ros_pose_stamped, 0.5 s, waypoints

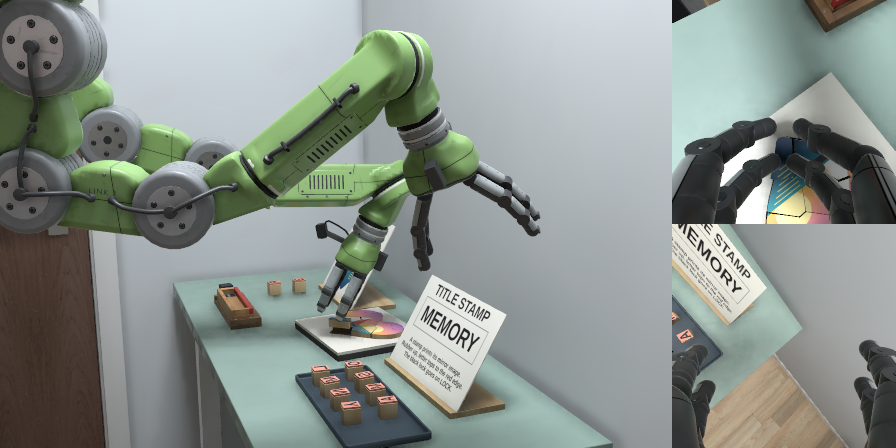R 588 -304 1089, 48 5 -88, 74 -56 37, 126, tips 18 -74 147, 18 74 147, -18 74 147, -18 -74 147. L 531 152 866, -36 22 -90, 51 86 0, 13, tips 18 15 147, 18 -14 146, -18 -10 148, -18 10 148. Base. Camera 103 -1279 1337, 29 94 -21, 96 -29 -2
right_pose: {position: {x: 0.5882, y: -0.3041, z: 1.0891}, orientation: {x: 0.852, y: 0.461, z: 0.230, w: 0.092}}
right_gripper: {position: 0.1261}
right_thumb: {thumb_x: 0.0184, thumb_y: -0.0738, thumb_z: 0.1467}
right_index: {index_x: 0.0184, index_y: 0.0737, index_z: 0.1467}
right_middle: {middle_x: -0.0184, middle_y: 0.0737, middle_z: 0.1467}
right_ring: {ring_x: -0.0184, ring_y: -0.0736, ring_z: 0.1467}
left_pose: {position: {x: 0.5312, y: 0.1517, z: 0.8658}, orientation: {x: -0.258, y: -0.941, z: -0.059, w: 0.210}}
left_gripper: {position: 0.0131}
left_thumb: {thumb_x: 0.0184, thumb_y: 0.0146, thumb_z: 0.1468}
left_index: {index_x: 0.0184, index_y: -0.0145, index_z: 0.1462}
left_middle: {middle_x: -0.0184, middle_y: -0.0103, middle_z: 0.1480}
left_ring: {ring_x: -0.0184, ring_y: 0.0104, ring_z: 0.1479}
base: {forward: 0.0000, left: 0.0000, turn_left: 0.000}

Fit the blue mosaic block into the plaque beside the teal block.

right_pose: {position: {x: 0.5884, y: -0.3042, z: 1.0889}, orientation: {x: 0.852, y: 0.461, z: 0.230, w: 0.092}}
left_pose: {position: {x: 0.5307, y: 0.1532, z: 0.8661}, orientation: {x: -0.259, y: -0.941, z: -0.057, w: 0.209}}
left_gripper: {position: 0.0132}
left_thumb: {thumb_x: 0.0184, thumb_y: 0.0141, thumb_z: 0.1467}
left_index: {index_x: 0.0184, index_y: -0.0151, index_z: 0.1466}
left_middle: {middle_x: -0.0184, middle_y: 0.0086, middle_z: 0.1389}
left_ring: {ring_x: -0.0184, ring_y: -0.0085, ring_z: 0.1389}
base: {forward: 0.0000, left: 0.0001, turn_left: 0.000}
